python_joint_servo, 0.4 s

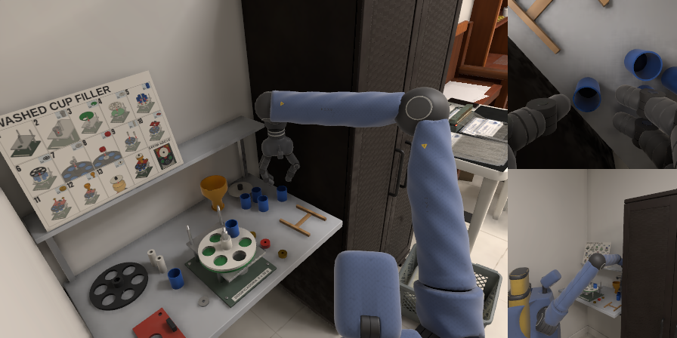R joints 145 12 -130 85 -73 55 75, 780 -61 114, 0 0 -100, 22 98 0, 44, tips 0 -34 177, 15 32 178, -15 32 178. Torso joints 227. Base. Camera -241 216 838, 83 -15 -54, -24 -97 -10
arm.servo_j([2.536, 0.210, -2.269, 1.489, -1.269, 0.958, 1.302])
arm.gripper.move(0.044)
arm.move_thumb(0.000, -0.034, 0.177)
arm.move_index(0.015, 0.032, 0.178)
arm.move_middle(-0.015, 0.032, 0.178)
torso.move(0.227)
base.move(0.000, 0.000, 0.000)

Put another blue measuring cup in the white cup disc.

arm.servo_j([2.501, 0.227, -2.271, 1.504, -1.253, 0.912, 1.348])
arm.move_middle(-0.015, 0.033, 0.178)
